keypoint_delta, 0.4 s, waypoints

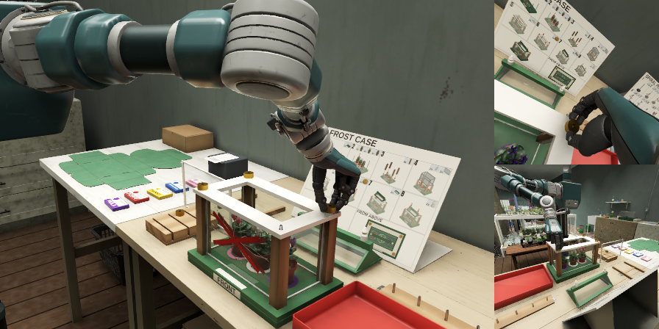R 179 353 840, 1 100 -1, 85 0 53, 17, tips 15 29 124, 24 62 125, 6 61 125, -10 43 56, -22 42 51. Base. Camera 565, 0 30 95, 100 -1 0

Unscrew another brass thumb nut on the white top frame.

R501501500503499490496499512t500499500i500502500m500502500r500499500l500500500 B500500500
